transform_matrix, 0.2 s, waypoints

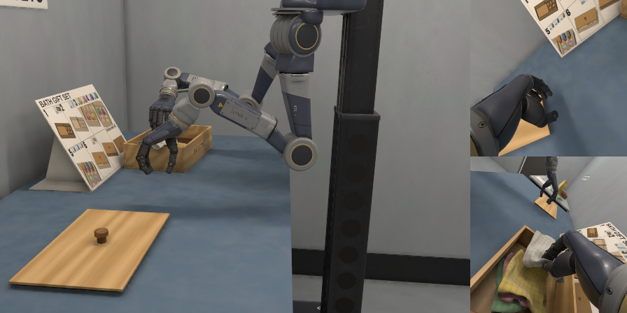R 499 -163 113, 1 25 -97, 6 97 25, 0, tips 13 36 124, 21 50 126, 4 53 125, -13 47 122, -27 48 109. L 425 251 107, 0 1 -100, -100 -2 0, 36, tips 15 -22 124, 21 -72 125, 4 -73 125, -13 -73 121, -27 -75 109. Base. Camera 131 1483 475, 7 -96 -26, -100 -8 2
right matrix: -0.998 0.061 0.013 0.499 0.062 0.967 0.248 -0.163 0.003 0.249 -0.969 0.113; gripper: 0.000; thumb: 0.013 0.036 0.124; index: 0.021 0.050 0.126; middle: 0.004 0.053 0.125; ring: -0.013 0.047 0.122; little: -0.027 0.048 0.109
left matrix: 0.017 -1.000 0.002 0.425 -1.000 -0.017 0.007 0.251 -0.006 -0.002 -1.000 0.107; gripper: 0.036; thumb: 0.015 -0.022 0.124; index: 0.021 -0.072 0.125; middle: 0.004 -0.073 0.125; ring: -0.013 -0.073 0.121; little: -0.027 -0.075 0.109
base: 0.000 0.000 0.000

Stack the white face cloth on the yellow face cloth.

right matrix: -0.999 0.044 0.008 0.497 0.045 0.974 0.222 -0.176 0.002 0.222 -0.975 0.105; thumb: 0.020 0.073 0.106; index: 0.019 0.029 0.115; middle: 0.005 0.043 0.120; ring: -0.012 0.047 0.122; little: -0.028 0.049 0.109
left matrix: 0.017 -1.000 0.003 0.425 -1.000 -0.017 0.005 0.251 -0.005 -0.003 -1.000 0.107
